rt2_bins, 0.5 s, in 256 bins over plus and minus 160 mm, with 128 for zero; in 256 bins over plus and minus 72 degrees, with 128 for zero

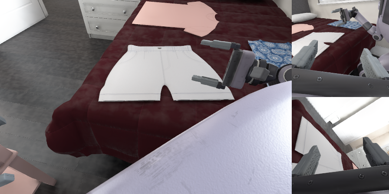R 360 -384 196, 85 53 -6, 24 -28 93, 94. L 348 104 218, -5 -100 -7, -96 7 -26, 94. Camera 125 -43 467, 56 -36 -75, -54 -84 0

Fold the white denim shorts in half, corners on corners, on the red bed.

0 182 202 133 65 99 172 0 128 128 128 128 128 128 0
